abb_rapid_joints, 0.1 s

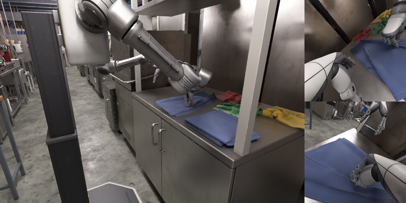R joints 43 20 -48 74 70 -63 -47, 638 -12 886, 0 0 -100, 4 100 0, 0, tips 19 51 133, 27 56 136, 6 43 131, -11 51 131. L joints 17 42 -33 120 23 -76 40, 583 251 1002, 0 1 -100, -98 18 0, 104, tips 9 10 133, 25 -112 135, 6 -112 135, -11 -113 131. Torso joints 903. Base. Camera -52 -858 1280, 42 85 -32, 89 -45 -2
T_ROB_R: MoveAbsJ [43.3,19.8,-48.0,74.4,70.5,-62.8,-46.5], vmax, fine, tool0;
T_ROB_R: g_MoveTo 0.0;
T_ROB_R: Set_thumb [18.7,51.2,133.2];
T_ROB_R: Set_index [27.0,56.0,136.3];
T_ROB_R: Set_middle [6.0,43.0,130.9];
T_ROB_R: Set_ring [-11.0,51.2,130.9];
T_ROB_L: MoveAbsJ [17.5,42.1,-32.6,120.1,22.9,-76.3,39.5], vmax, fine, tool0;
T_ROB_L: g_MoveTo 103.7;
T_ROB_L: Set_thumb [8.8,9.9,132.8];
T_ROB_L: Set_index [24.8,-112.1,134.8];
T_ROB_L: Set_middle [6.4,-112.4,135.4];
T_ROB_L: Set_ring [-11.4,-113.0,131.5];
Set_torso [902.6];
Set_base [0.0,0.0,0.0];

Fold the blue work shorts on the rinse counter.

T_ROB_R: MoveAbsJ [43.4,20.2,-47.9,75.5,70.4,-63.3,-45.7], vmax, fine, tool0;
T_ROB_R: Set_thumb [19.7,66.2,124.2];
T_ROB_R: Set_index [22.0,44.5,130.3];
T_ROB_R: Set_middle [6.5,50.0,132.3];
T_ROB_R: Set_ring [-11.5,58.7,132.4];
T_ROB_L: Set_thumb [9.2,10.0,132.8];
T_ROB_L: Set_index [24.8,-112.2,134.7];
T_ROB_L: Set_middle [6.4,-112.6,135.4];
T_ROB_L: Set_ring [-11.4,-112.5,131.4];
Set_base [-0.1,-0.1,0.0];
